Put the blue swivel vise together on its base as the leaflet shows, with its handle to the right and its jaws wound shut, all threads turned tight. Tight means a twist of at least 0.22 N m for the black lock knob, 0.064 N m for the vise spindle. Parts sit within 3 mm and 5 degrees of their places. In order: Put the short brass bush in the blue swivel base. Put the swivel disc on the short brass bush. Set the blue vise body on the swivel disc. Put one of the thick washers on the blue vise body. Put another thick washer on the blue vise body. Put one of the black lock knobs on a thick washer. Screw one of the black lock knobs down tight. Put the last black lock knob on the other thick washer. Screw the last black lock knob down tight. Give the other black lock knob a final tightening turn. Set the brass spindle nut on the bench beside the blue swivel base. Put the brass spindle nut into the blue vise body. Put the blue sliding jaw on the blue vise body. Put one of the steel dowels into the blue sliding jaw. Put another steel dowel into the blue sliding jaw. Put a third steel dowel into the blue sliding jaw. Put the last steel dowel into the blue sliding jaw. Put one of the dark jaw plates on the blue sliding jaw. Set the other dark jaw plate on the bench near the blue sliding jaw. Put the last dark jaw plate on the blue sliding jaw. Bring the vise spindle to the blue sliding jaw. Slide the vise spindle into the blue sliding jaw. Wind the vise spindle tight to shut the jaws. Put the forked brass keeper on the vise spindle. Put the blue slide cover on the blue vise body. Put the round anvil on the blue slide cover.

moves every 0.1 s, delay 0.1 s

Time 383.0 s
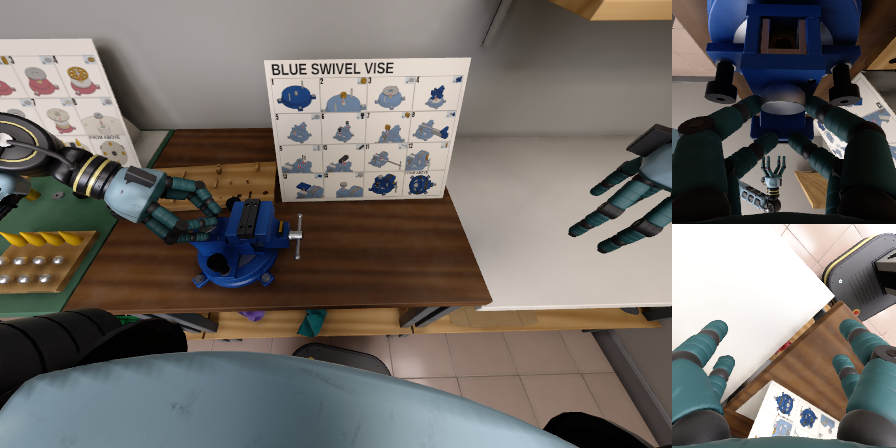C556 R605569301500600500428500430096t519444631i519556631m481556631r481443631e629537232 L445583308571571501497501600032t519523631i519475631m481487628r481512628e379562237

L500500499500500499500t500494499i500510497m500499500r500501500
Lt500498500i500503499
Lt500501500i500499500
Lt500503500i500497500m500497500r500503500
Lt500505500i500495500m500495501r500505501
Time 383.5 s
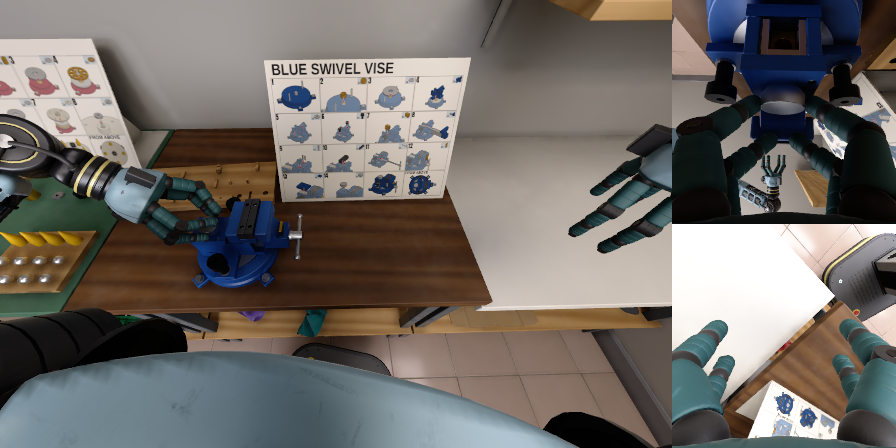C556 R605569301500600500428500430096t519444631i519556631m481556631r481443631e629537232 L445583308571570501497501600035t519524631i519473631m481486628r481513628e379562237

Lt500510500i500491500m500486502r500515502
Lt500506499i500495499m500485502r500516502
Lt500503500i500498500m500487502r500514502
hold
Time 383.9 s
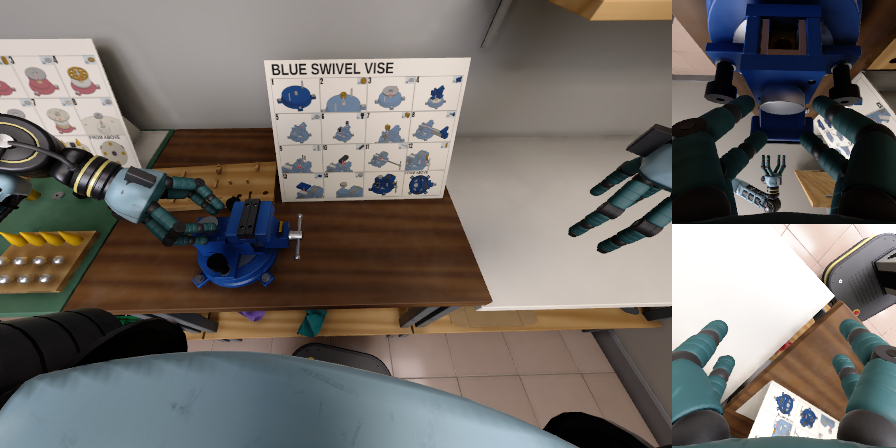C556 R605569301500600500428500430096t519444631i519556631m481556631r481443631e629537232 L445583308571570501497501600049t519532631i519467631m481474630r481526630e379562237

Li500501500
L500498499m500498500
L499491500500500501500
L498484502500500504500r500501500
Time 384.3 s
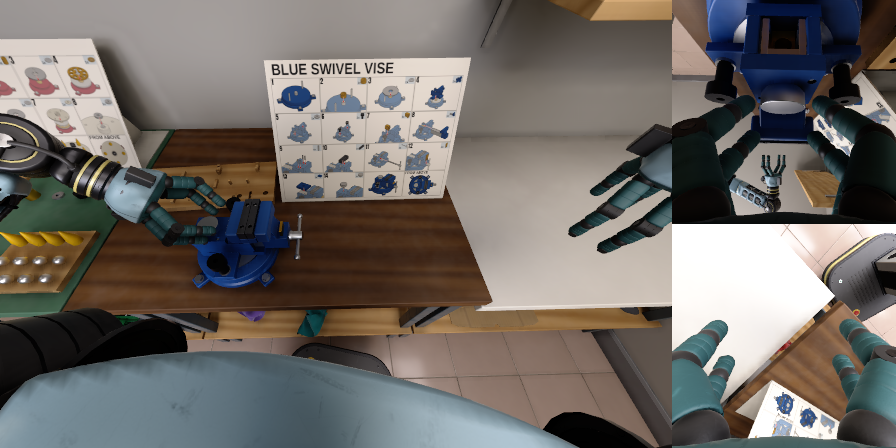C556 R605569301500600500428500430096t519444631i519556631m481556631r481443631e629537232 L445583308571570501497501600048t519532631i519468631m481469631r481531631e379562237

L494479511500500511500
L491478520500500519500
L488479528500500526500
L487480532500500529500
